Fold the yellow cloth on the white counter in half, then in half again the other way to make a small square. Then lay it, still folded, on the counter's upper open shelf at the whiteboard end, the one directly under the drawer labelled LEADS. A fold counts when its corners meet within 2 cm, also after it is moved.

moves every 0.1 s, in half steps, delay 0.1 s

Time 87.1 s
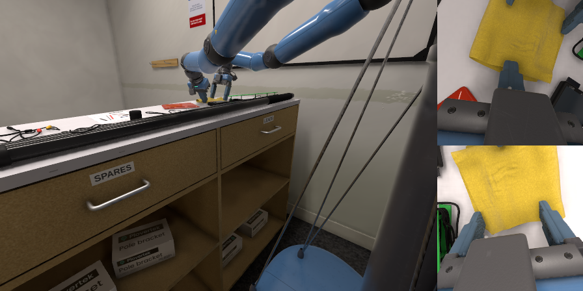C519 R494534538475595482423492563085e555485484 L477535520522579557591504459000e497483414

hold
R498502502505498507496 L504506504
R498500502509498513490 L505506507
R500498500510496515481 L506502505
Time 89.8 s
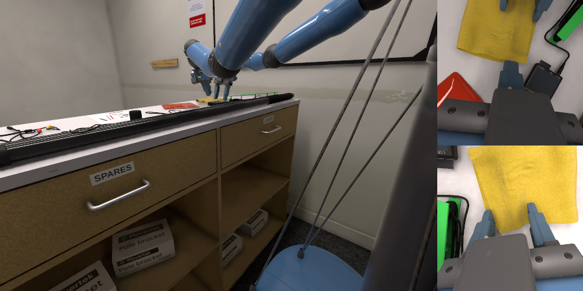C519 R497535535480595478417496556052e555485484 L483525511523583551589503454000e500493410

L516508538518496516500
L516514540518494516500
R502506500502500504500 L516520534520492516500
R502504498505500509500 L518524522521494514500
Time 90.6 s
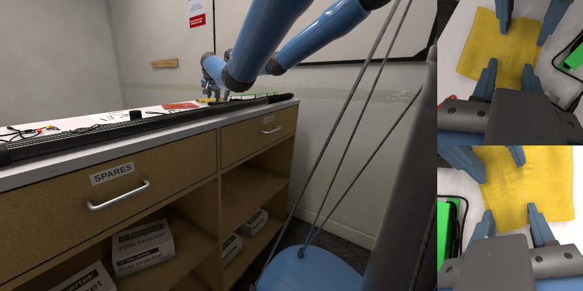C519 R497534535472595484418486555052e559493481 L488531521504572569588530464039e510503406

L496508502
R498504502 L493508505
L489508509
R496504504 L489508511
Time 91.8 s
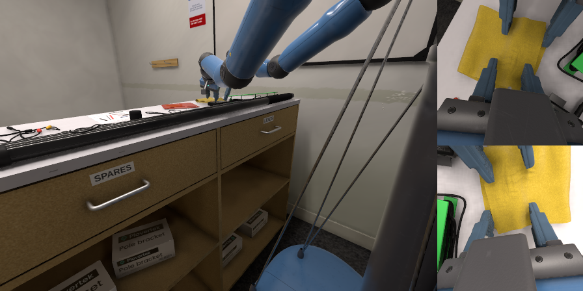C519 R496534535468594485416480551060e560495480 L486531523505573568588528463039e508500408

R498510500493492487500 L494478483477508489500
R498512500492498483500 L494482483477508487500
R498510500492500485500 L495490487481508490500
R500510500493500487500 L497496494487506493500
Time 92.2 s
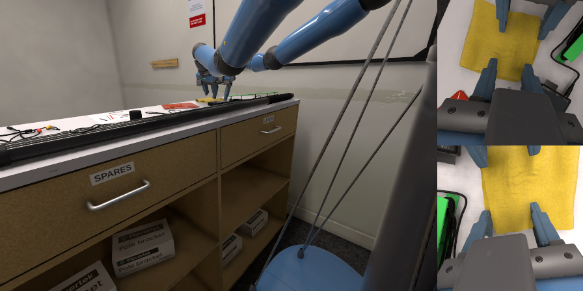C519 R496535535479595478412491547060e556486483 L485526519515582556588514455039e504491412

hold
R500506500498500498500
L502500500
hold
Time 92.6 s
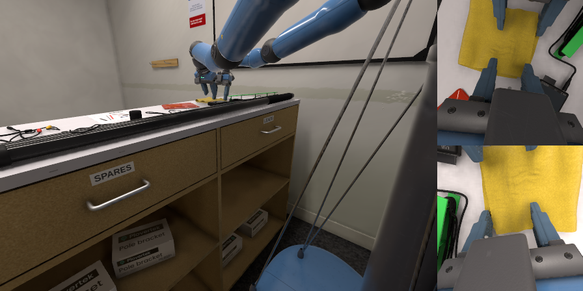C519 R496535535483596476412497547060e553479485 L485526519518584552587510452039e502486414

hold
R500510500
R500516500500500500490
R500520500500500500490
R498522500500500500490
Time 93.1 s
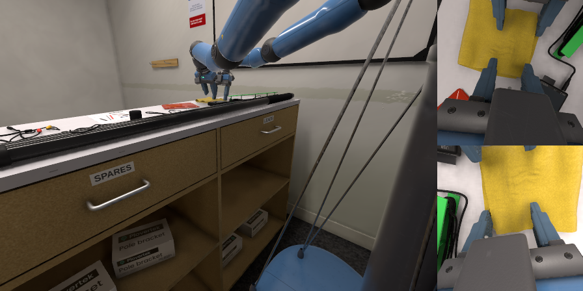C519 R496535535483596476412497547060e553478486 L485526518518583552587510452039e502486414

R498524500
R498526502500500502494
hold
R498526500500500502490
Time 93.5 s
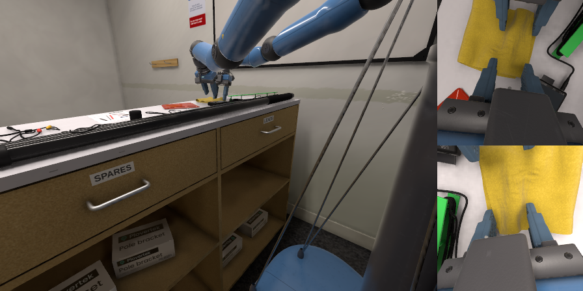C519 R496535535483596476412496548049e553478486 L485525518518583552587511452039e502486414

R498528500498500500490
R498528500498500500494
R498526500
R500526500498500500490
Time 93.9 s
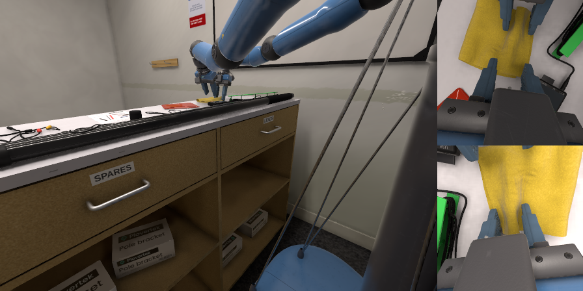C519 R495535535483596476412496548035e553477486 L485525518518583552587511452039e502486414

R498528500498500500490
R500528498498500500494
R500528498
R500528498498500500490
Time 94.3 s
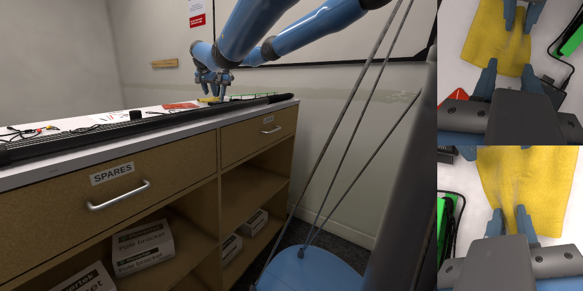C519 R495535536482596477412495547023e553478486 L485525518518583552587511452039e502486414

R500528498498500500490
R502528498496500498492
R502530498496500498492
R502530498498500498492
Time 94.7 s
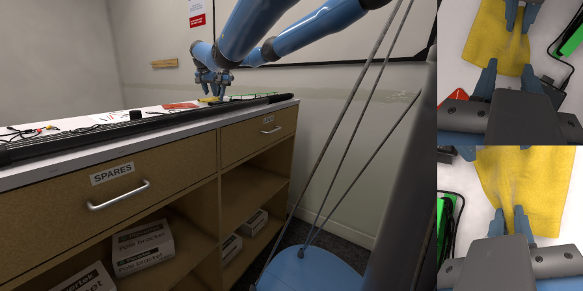C519 R495535536482596477412495547016e553477486 L485525518518583552587511452039e502486414

hold
R502530498496500498493
R502530498496500498493
R502530498496500498493
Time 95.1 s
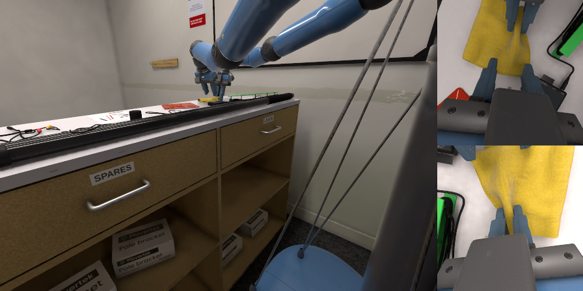C519 R495535536482596477412495547014e553477486 L485525518518583552587511452039e502486414

hold
hold
hold
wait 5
R502530498498504498500 L499508506500498500500
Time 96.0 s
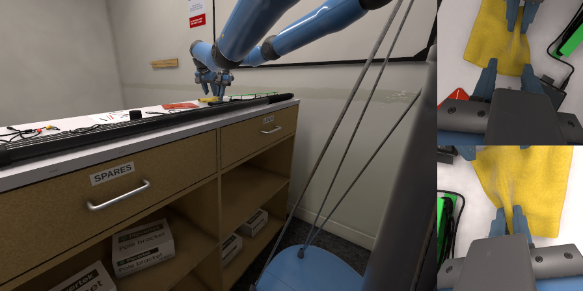C519 R495535536482595476412495547013e553477486 L485525518518583552587511452039e502486414

R502528498498508498500 L501514508500496500497
R500528498498516498500 L505518509
R500528498496522498500 L507518509
R500528496496522498500 L505516507
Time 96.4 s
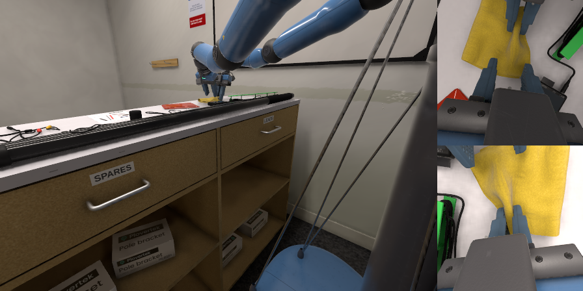C519 R495535536480596478415494553012e554481485 L486527519517583553588511454036e503487414

R500528496496522496500 L503512506
R502528496496514496500 L501508506
hold
R502528496496502498500
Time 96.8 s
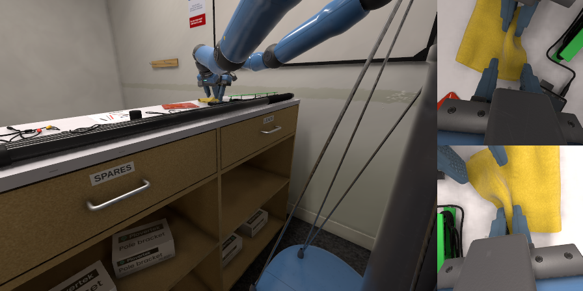C519 R494535536477596481423494564012e555485483 L487529519517583553588511454036e504488414

hold
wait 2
L497506506
L497508508
L497506506
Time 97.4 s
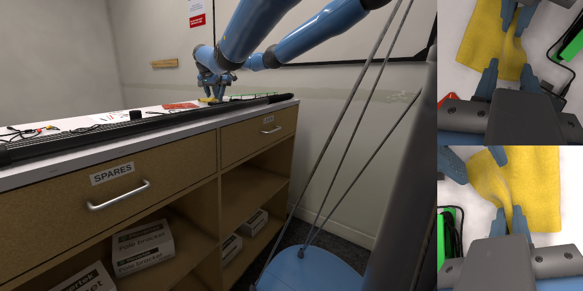C519 R494535536477595481424494564012e555485483 L487529519517583553588511454036e504487414

hold
hold
R504524496 L511512505498486498497
R504522496 L525520507498474498497
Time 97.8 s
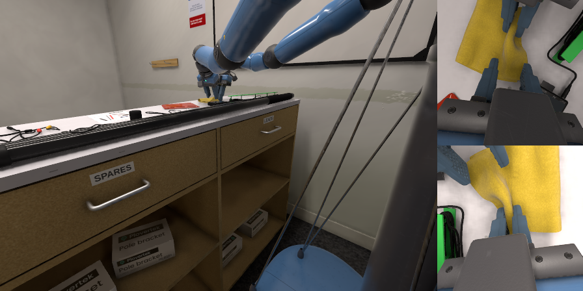C519 R494535536477595481424494564012e555485483 L487530520517583553589511455036e504487414

R502520496 L524522505498482500500
R502516496 L512520501
L504520502
L500522502
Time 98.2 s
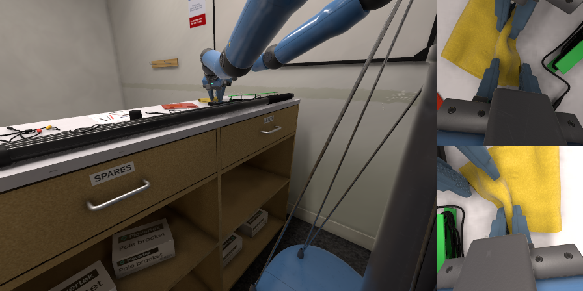C519 R494535536477595481424495564012e555486483 L491534520511584553593510465033e508492413

hold
L500514500500500500493
hold
L498514502498500500500
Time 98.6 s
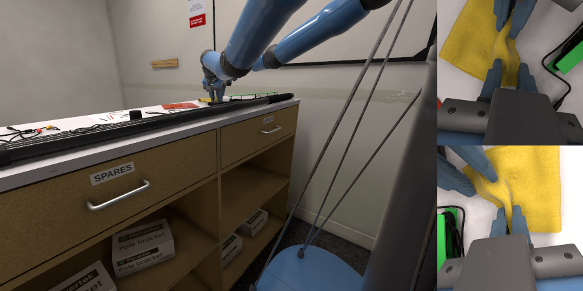C519 R494535536477595481424495564011e555486483 L492534520511583554593510465026e508493413

hold
R502516498 L498514502498500500490
L496514502500500502490
L494514501500500504492
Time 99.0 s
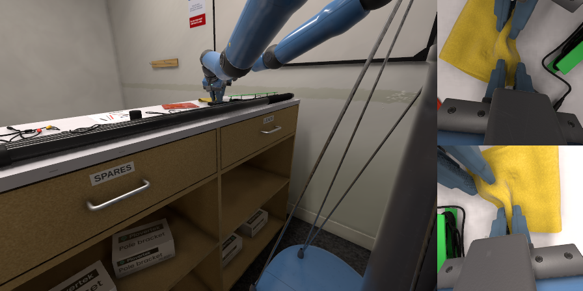C519 R494535536477595481424495564011e555486483 L491534520511583554593510465018e508492413

L494514503499500506500
L494514503499500506491
L492514503501500508500
L492514503501500508495
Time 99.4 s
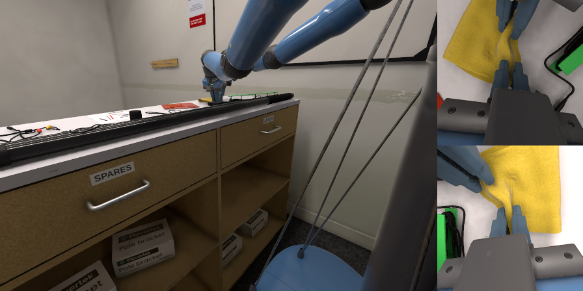C519 R495535535477595481424495564011e555486483 L491534521508583556593514465009e509493412

L494514501501500508500
L494514501501500508500
hold
hold
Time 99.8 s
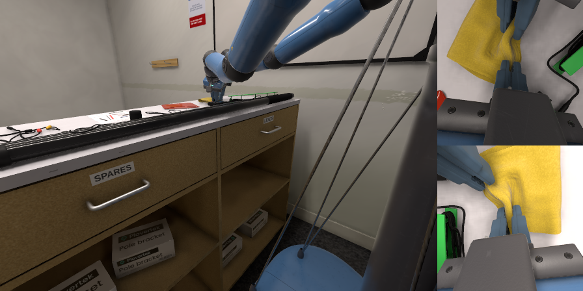C519 R495535535477595481424495564011e555486483 L490534521503582558592520466005e510496411

L496516502498500502490
hold
hold
L496508502
L494500501496500496500
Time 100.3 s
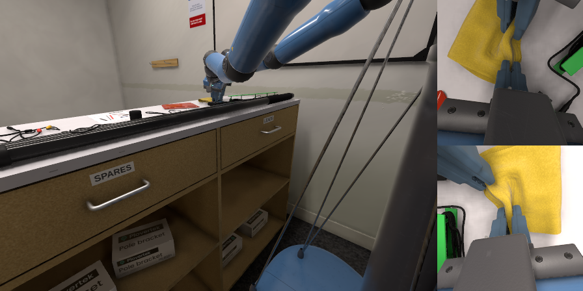C519 R495535535477595481424495564011e555486483 L490534521503582558592521466004e510496411

L492496503497500494500
L487492505495500491500
L483496508495500489500
L481500510495500489500
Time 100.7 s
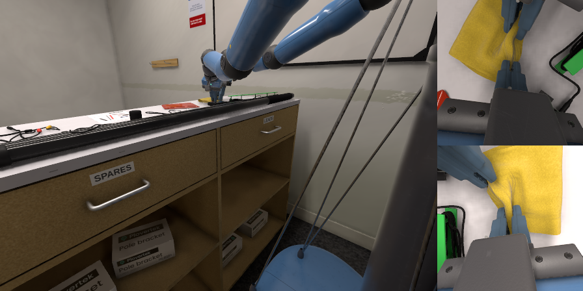C519 R494535536477595481424495564011e555486483 L489533521506583556593516466004e508493413

L487510507495500489500
L491514505497500490500
L496512502
hold
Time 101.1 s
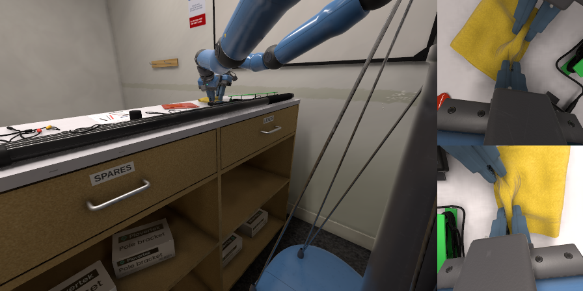C519 R494535536477595481424495564011e555486483 L486534522513584553593508465004e504485416

hold
L496506504498500500514
L492504503498500500524
L492502503
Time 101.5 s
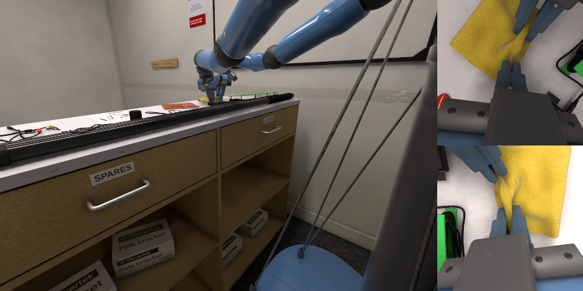C519 R494535536477595481424495565011e555486483 L486534522514583553593507465004e504484416

L492500503500500500530
L494494503
L498484504
L502472502500500502500
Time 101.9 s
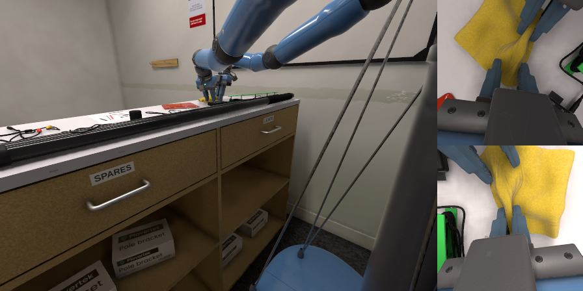C519 R494535536477595481424495564011e555486483 L484534522514583553593507465034e503482416

L504466500500500504500
L504480500
hold
L500502504500500500500
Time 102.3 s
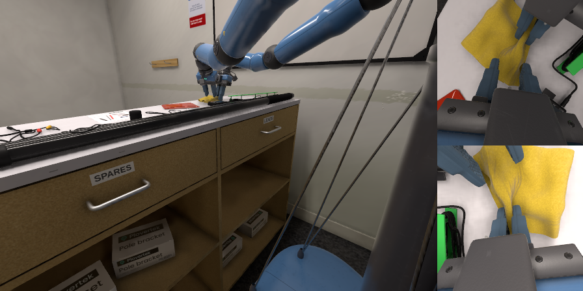C519 R495535536477595481424495564011e555486483 L485527522512584553593508465034e504484416

hold
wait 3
L500500502
hold
hold
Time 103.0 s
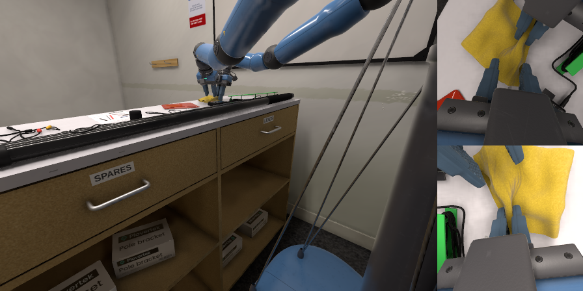C519 R494535536477595481424495564011e555486483 L485527522512584553593509465034e504484416

hold
R498496500500500500500 L486482478
R494476501502502500500 L473460457500500500516
R488456501506502503500 L468450446500500496500
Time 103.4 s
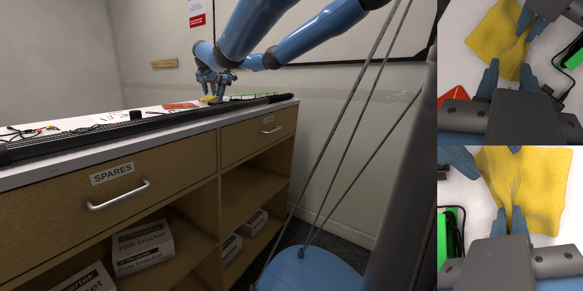C519 R494534536477595481424495565010e555486483 L483524519512584553593509465034e503486415

R484446498510502505500 L470448442501500492534
R484444496511504505500 L472448441501500488500
R484444496512506503500 L474448443503502488540
R484442496512506503500 L472452447503502490534
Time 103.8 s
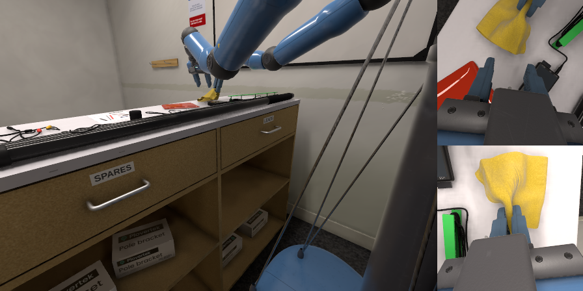C519 R491523535474596489426488566010e554487482 L477513507517582554594503465054e499493409

R482436496512506503500 L473456451503500492531
R485428494514506502500 L473458453503500494500
R489422495514506502500 L475460457504500498504
R491420493510504501500 L482468466
